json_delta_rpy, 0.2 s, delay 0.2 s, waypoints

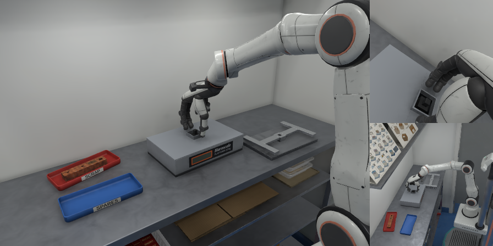R 674 30 104, 1 1 -100, 99 15 1, 64, tips 21 23 177, 34 109 178, 9 109 178, -14 57 93, -31 57 83. Base. Camera -151 450 531, 83 -38 -40, -43 -90 -3

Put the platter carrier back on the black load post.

{"arm": {"position": {"x": -8.6, "y": -18.1, "z": 30.0}, "rotation": {"roll": -0.2, "pitch": 0.5, "yaw": 0.8}, "grip": 0.40, "thumb": {"thumb_x": 0.0, "thumb_y": 5.0, "thumb_z": 0.0}, "index": {"index_x": 0.0, "index_y": -6.0, "index_z": 0.0}, "middle": {"middle_x": 0.0, "middle_y": -5.0, "middle_z": 0.0}, "ring": {"ring_x": 0.0, "ring_y": 0.0, "ring_z": -0.5}, "little": {"little_x": 1.0, "little_y": -1.1, "little_z": 2.4}}, "base": {"forward": -0.2, "left": -0.2, "turn_left": 0.0}}
